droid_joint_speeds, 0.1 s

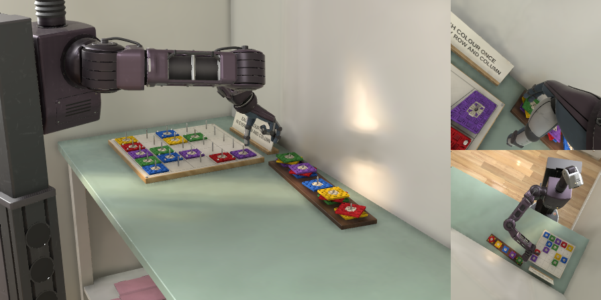R joints 86 35 -108 93 46 -69 96, 581 -144 78, -1 2 -100, 93 -38 -2, 69, tips 12 -2 104, 20 80 105, 5 80 105, -8 34 55, -18 33 49. Torso joints 668. Base. Camera -774 -1384 717, 66 67 -34, 71 -70 -1

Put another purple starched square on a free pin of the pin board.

[-0.03, 0.60, 0.05, 0.03, -0.03, 0.33, -0.35, 0.14, 0.000, 0.000, 0.000, 0.000, 0.000, 0.000, 0.000, 0.000, 0.000, 0.000, 0.000, 0.000, 0.000, 0.000, 0.000, 0.001, 0.000, 0.000, 0.00]
